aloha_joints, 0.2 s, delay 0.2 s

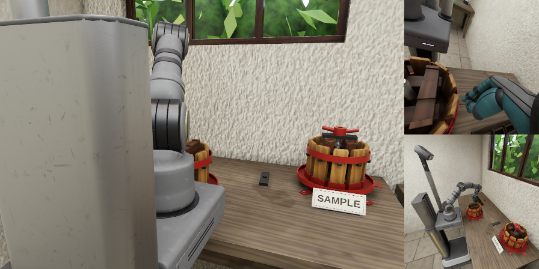R joints -20 43 12 73 10 84 -108, 415 232 193, 4 -31 -95, -76 61 -23, 0, tips 14 40 99, 23 45 106, 4 33 101. Torso joints 583. Base. Camera -388 -269 444, 89 37 -26, 38 -93 0
[-0.353, 0.747, 0.216, 1.274, 0.180, 1.459, -1.880, 0.00, 0.014, 0.040, 0.099, 0.023, 0.045, 0.106, 0.004, 0.033, 0.101, 0.583, 0.000, 0.000, 0.000]

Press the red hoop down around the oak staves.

[-0.217, 0.547, 0.139, 1.529, 0.411, 1.170, -1.511, 0.00, 0.009, 0.035, 0.100, 0.024, 0.047, 0.106, 0.003, 0.041, 0.105, 0.583, 0.000, 0.000, 0.000]
